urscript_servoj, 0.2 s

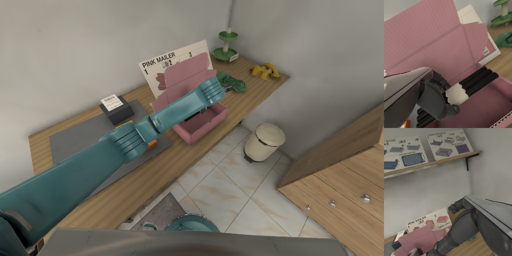R joints 119 36 -33 26 89 -98 17, 609 -338 552, -7 82 -57, 100 9 0, 96, tips 15 -12 123, 21 106 124, 4 106 125. L joints 66 -5 -59 74 4 -103 99, 602 -10 120, 18 -15 -97, -73 -69 -3, 40, tips 15 -20 124, 21 -74 125, 4 -75 125. Torso joints 253. Base. Head 2 53. Camera 165 2 540, 61 2 -79, 3 -100 0
servoj([2.0712, 0.6265, -0.5823, 0.4607, 1.5562, -1.7059, 0.3016]) # right
rq_move(0) # right
set_thumb([0.015, -0.012, 0.123]) # right
set_index([0.021, 0.106, 0.124]) # right
set_middle([0.004, 0.106, 0.125]) # right
servoj([1.1565, -0.0926, -1.0287, 1.2917, 0.0744, -1.8008, 1.7209]) # left
rq_move(149) # left
set_thumb([0.015, -0.020, 0.124]) # left
set_index([0.021, -0.074, 0.125]) # left
set_middle([0.004, -0.075, 0.125]) # left
set_torso([0.253])
set_base([0.000, 0.000, 0.0000])
set_head([0.0331, 0.9169])

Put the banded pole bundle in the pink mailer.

servoj([2.0683, 0.6272, -0.5818, 0.4624, 1.5568, -1.7052, 0.3016]) # right
servoj([1.1597, -0.0823, -1.0744, 1.2718, 0.1033, -1.7725, 1.7644]) # left
rq_move(188) # left
set_thumb([0.018, -0.056, 0.111]) # left
set_index([0.020, -0.049, 0.118]) # left
set_middle([0.005, -0.061, 0.121]) # left
